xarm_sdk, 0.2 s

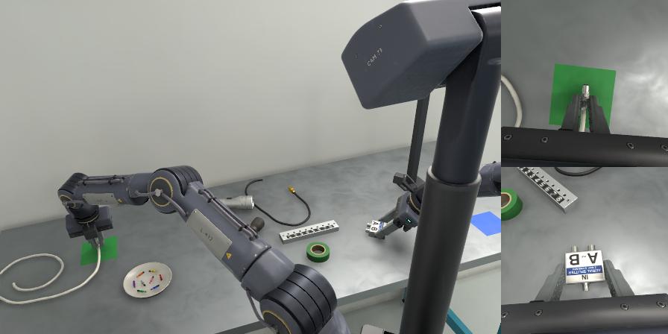R 553 114 20, -1 64 -77, 100 1 0, 54. L 211 846 33, 21 18 -96, 66 -75 0, 12. Camera -459 33 802, 78 37 -50, 40 -92 -6
right.set_servo_cartesian([552.9, 114.4, 20.3, -179.8, -40.0, 90.3])
right.set_gripper_position(419)
left.set_servo_cartesian([211.0, 845.7, 32.5, 179.9, -16.2, 41.5])
left.set_gripper_position(90)

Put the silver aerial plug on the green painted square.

right.set_servo_cartesian([553.0, 114.5, 19.6, -179.9, -39.9, 90.4])
right.set_gripper_position(343)
left.set_servo_cartesian([210.6, 844.9, 17.2, 180.0, -16.3, 41.5])
left.set_gripper_position(2)
